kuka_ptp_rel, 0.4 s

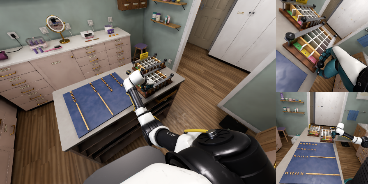R joints 28 0 82 -36 -93 62, 528 -330 100, 1 -3 -100, 36 -93 3, 34, tips 15 22 124, 24 71 125, 6 71 125, -10 40 66, -21 39 59. Torso joints 433. Base. Head -26 48. Camera 64 -37 674, 60 -29 -75, -44 -90 0

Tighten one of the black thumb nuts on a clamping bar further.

PTP_REL {A1 -6.70, A2 8.37, A3 12.69, A4 25.34, A5 8.57, A6 -31.05}
GRIP(33.6)
